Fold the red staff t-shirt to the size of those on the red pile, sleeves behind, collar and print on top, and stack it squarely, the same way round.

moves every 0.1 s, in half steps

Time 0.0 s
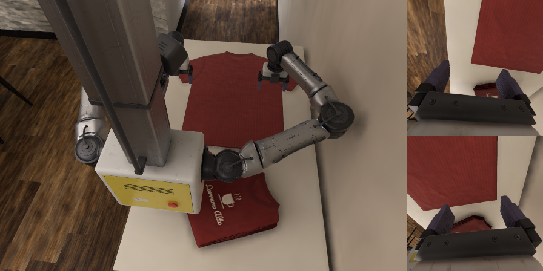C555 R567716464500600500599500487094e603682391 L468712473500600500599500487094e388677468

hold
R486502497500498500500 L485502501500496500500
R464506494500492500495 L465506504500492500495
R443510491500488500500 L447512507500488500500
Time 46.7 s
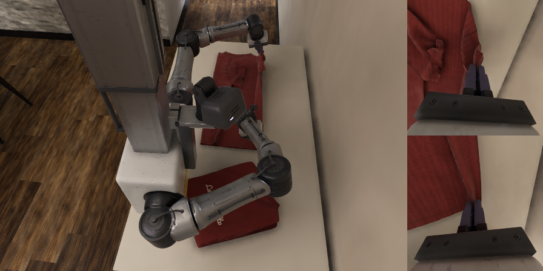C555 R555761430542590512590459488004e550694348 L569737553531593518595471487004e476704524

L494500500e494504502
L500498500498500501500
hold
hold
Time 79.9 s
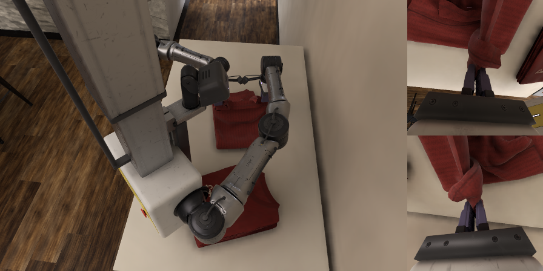C555 R564737465501599486492514599008e555694390 L511737460501599486507486401008e437692503

R498500501
hold
hold
hold
R502500499 L502500499
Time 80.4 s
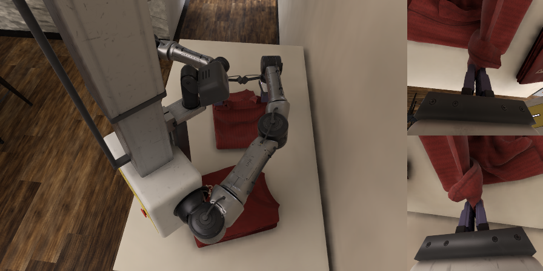C555 R564737465501599486492514599008e555694390 L511736460501599486507486401008e437692503

R503500497 L504500499 B501500502
R507500491500502500500 L507500495 B501501504
R510500488500504500500 L510500492500502500500 B501501506
R510500486 L509500490500504500500 B501501508
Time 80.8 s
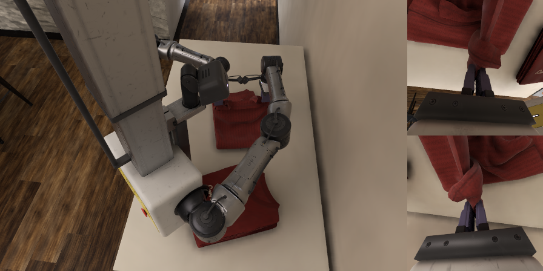C555 R564737465501599486492514599008e557694390 L511736461501599486508486401008e437692503

R512500481500504500500e522490484 L512500487498504501500 B501502510
R515500477500504500500 L514500486498504501500 B502502511
R516500475500504500500 L516500486500506500500 B502502512
R522498473500506500500 L522500484500506500500 B502502514
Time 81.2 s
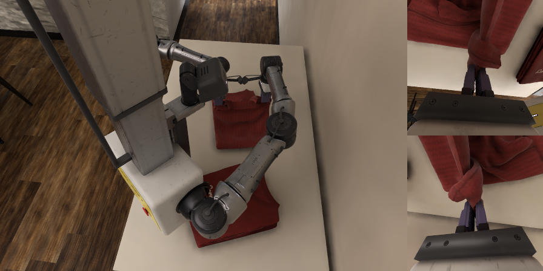C555 R564737464501599486492514599008e561693389 L511737461501599486507486401008e437692503

R522498468500508500500 L520500480500506500500 B503502516
R524500466498508501500 L522500479500506500500e530492495 B503503517
R526500465498506501500 L524498478500506500500e532490495 B503503518
R525500463500506500500 L525498476500508500500e536492493 B504503520
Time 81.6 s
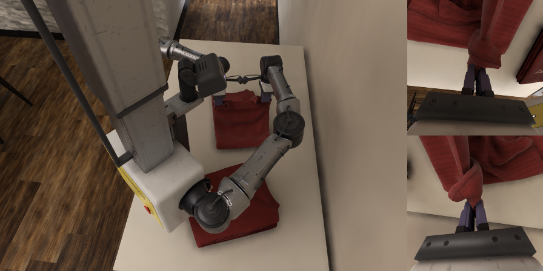C555 R564737465501599486492514599008e567692389 L511736461501599486508486401008e437690502

R527500458500508500500 L528500473500508500500 B504503521
R529498457500510500500 L528500473500508500500 B504503522
R528500456500510500500 L528500473500510500500 B504504522
R530500455500508500500e537490455 L528500473500510500500 B504504523
